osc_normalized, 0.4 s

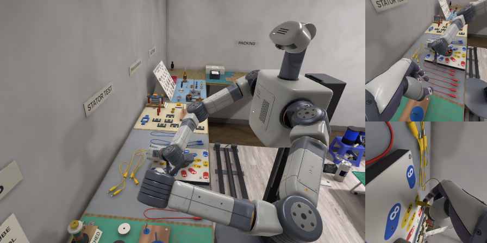R 586 -108 48, -13 -78 -61, 99 -17 0, 0, tips 14 39 123, 15 60 126, 7 45 63, -10 43 56, -22 42 51. L 526 294 228, -43 -25 -87, -50 86 0, 8, tips 15 -30 125, 15 -63 125, 6 -43 74, -10 -40 66, -22 -39 60. Base. Camera 550 777 744, -9 -87 -48, -100 9 3

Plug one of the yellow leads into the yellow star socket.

[0.012, -0.001, 0.026, -0.020, -0.003, 0.001, 0.82, -0.008, -0.118, 0.022, -0.019, 0.108, 0.015, 0.000, -0.006, 0.021, 0.001, -0.019, 0.025, 0.003, -0.012, 0.025, 0.000, 0.000, 0.000, 0.000, 0.000, 0.000, 0.83, 0.000, 0.000, 0.000, 0.000, 0.000, 0.000, 0.000, 0.000, 0.000, 0.000, 0.000, 0.000, 0.000, 0.000, 0.000, 0.000, 0.000, 0.000]
